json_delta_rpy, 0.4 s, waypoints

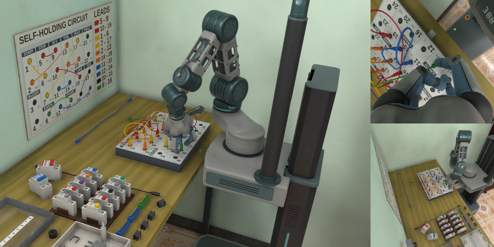R 309 -4 45, 1 -41 -91, -2 91 -41, 0, tips 0 28 121, 20 0 158, 0 45 157, -20 0 157. Base. Camera -162 1314 870, 29 -83 -47, -93 -36 6

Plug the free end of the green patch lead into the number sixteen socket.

{"arm": {"position": {"x": 9.6, "y": -8.3, "z": 68.2}, "rotation": {"roll": 14.1, "pitch": 0.1, "yaw": -8.1}, "thumb": {"thumb_x": 0.0, "thumb_y": 0.2, "thumb_z": -0.2}, "index": {"index_x": -0.1, "index_y": 0.0, "index_z": 0.0}, "middle": {"middle_x": 0.0, "middle_y": 0.1, "middle_z": -0.1}, "ring": {"ring_x": 0.0, "ring_y": 0.0, "ring_z": -0.5}}}
